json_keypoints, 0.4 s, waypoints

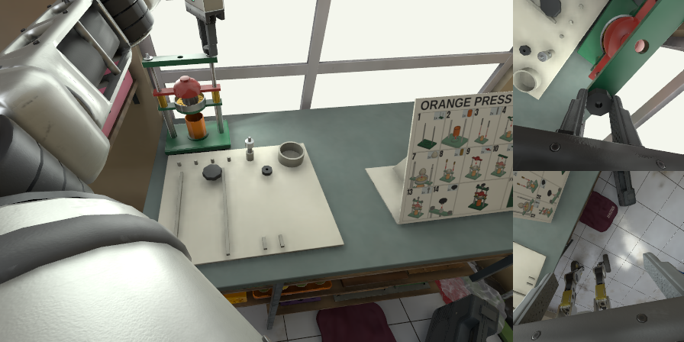R 505 -211 407, 0 0 -100, 0 -100 0, 110. L 504 568 291, 0 0 -100, 25 97 0, 29. Base. Head 41 48. Camera 100 52 535, 50 44 -74, 66 -75 0
{"right": {"points": [505.2, -211.4, 526.6, 505.4, -146.1, 406.8, 505.4, -276.1, 406.4]}, "left": {"points": [503.8, 568.6, 411.1, 510.1, 591.7, 291.0, 497.8, 544.7, 291.2]}, "base": [0.0, 0.0, 0.000], "head": [0.722, 0.837]}

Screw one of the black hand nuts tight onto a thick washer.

{"right": {"points": [504.8, -211.2, 526.9, 505.0, -145.9, 407.1, 505.1, -275.8, 406.7]}, "left": {"points": [503.3, 569.1, 411.0, 520.9, 576.4, 291.0, 485.6, 560.9, 291.1]}, "base": [-0.1, 0.0, 0.000]}
